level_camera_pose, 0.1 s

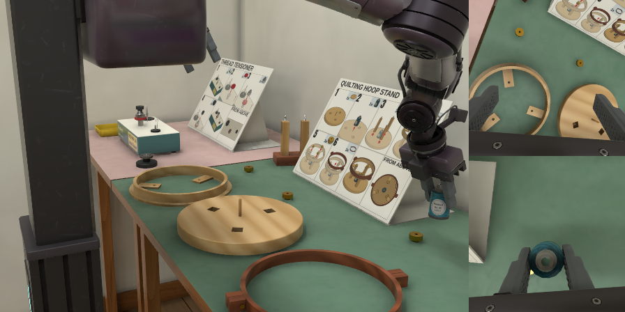R 405 371 999, 36 90 23, 54 0 -84, 35. L -84 146 1392, 43 90 -1, 61 -31 -73, 110. Base. Camera 471, 0 27 96, 100 0 0
R601593500536590523554500416035 L479537598543590499561469427110 B500500500

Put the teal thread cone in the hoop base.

R589589501533591526561500421025 L479537598543590499561470427110
